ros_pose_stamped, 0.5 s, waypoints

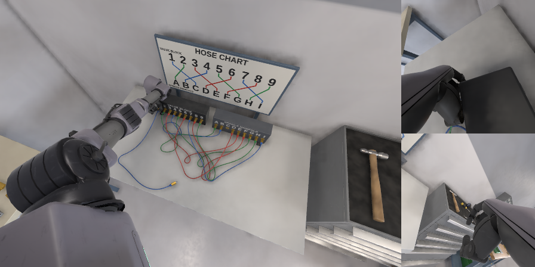R 403 -313 295, 48 -16 -87, 87 20 44, 12, tips 16 27 109, 23 66 110, 5 44 74, -11 40 66, -27 37 59. L 282 706 44, 31 -28 -91, 79 -45 41, 0, tips 7 -39 107, 22 -55 110, 5 -45 63, -12 -43 56, -28 -40 51. Base. Head 59 62. Camera 191 54 895, 24 40 -88, 86 -51 0
right_pose: {position: {x: 0.4028, y: -0.3134, z: 0.2953}, orientation: {x: 0.623, y: 0.738, z: 0.097, w: 0.240}}
right_gripper: {position: 0.0123}
right_thumb: {thumb_x: 0.0157, thumb_y: 0.0275, thumb_z: 0.1086}
right_index: {index_x: 0.0226, index_y: 0.0659, index_z: 0.1099}
right_middle: {middle_x: 0.0050, middle_y: 0.0436, middle_z: 0.0740}
right_ring: {ring_x: -0.0113, ring_y: 0.0401, ring_z: 0.0661}
right_little: {little_x: -0.0270, little_y: 0.0374, little_z: 0.0592}
left_pose: {position: {x: 0.2818, y: 0.7056, z: 0.0437}, orientation: {x: 0.848, y: 0.484, z: 0.066, w: 0.206}}
left_gripper: {position: 0.0000}
left_thumb: {thumb_x: 0.0075, thumb_y: -0.0386, thumb_z: 0.1070}
left_index: {index_x: 0.0216, index_y: -0.0549, index_z: 0.1102}
left_middle: {middle_x: 0.0050, middle_y: -0.0454, middle_z: 0.0627}
left_ring: {ring_x: -0.0118, ring_y: -0.0430, ring_z: 0.0561}
left_little: {little_x: -0.0278, little_y: -0.0405, little_z: 0.0513}
base: {forward: 0.0000, left: 0.0000, turn_left: 0.000}
head: {pan: 1.033, tilt: 1.083}

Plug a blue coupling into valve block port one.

right_pose: {position: {x: 0.4062, y: -0.3109, z: 0.2957}, orientation: {x: 0.623, y: 0.738, z: 0.099, w: 0.240}}
right_gripper: {position: 0.0124}
right_thumb: {thumb_x: 0.0158, thumb_y: 0.0273, thumb_z: 0.1086}
right_index: {index_x: 0.0232, index_y: 0.0659, index_z: 0.1099}
right_ring: {ring_x: -0.0114, ring_y: 0.0401, ring_z: 0.0657}
right_little: {little_x: -0.0270, little_y: 0.0376, little_z: 0.0586}
left_pose: {position: {x: 0.2764, y: 0.7028, z: 0.0415}, orientation: {x: 0.852, y: 0.478, z: 0.073, w: 0.203}}
left_thumb: {thumb_x: 0.0190, thumb_y: -0.0559, thumb_z: 0.0965}
left_index: {index_x: 0.0205, index_y: -0.0353, index_z: 0.0948}
left_middle: {middle_x: 0.0050, middle_y: -0.0454, middle_z: 0.0626}
left_ring: {ring_x: -0.0116, ring_y: -0.0431, ring_z: 0.0561}
left_little: {little_x: -0.0276, little_y: -0.0406, little_z: 0.0513}
base: {forward: 0.0003, left: 0.0002, turn_left: -0.001}
head: {pan: 1.030, tilt: 1.083}
